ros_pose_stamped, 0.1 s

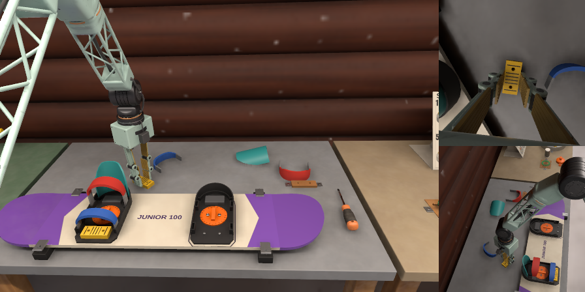R 839 -18 30, 0 0 -100, 86 -51 0, 34. Camera -93 -367 717, 86 5 -51, 4 -100 -3
pose: {position: {x: 0.8391, y: -0.0181, z: 0.0303}, orientation: {x: -0.869, y: -0.495, z: 0.000, w: 0.000}}
gripper: {position: 0.0345}

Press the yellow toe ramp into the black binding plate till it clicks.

pose: {position: {x: 0.8391, y: -0.0181, z: 0.0314}, orientation: {x: -0.869, y: -0.495, z: 0.000, w: 0.000}}
gripper: {position: 0.0238}
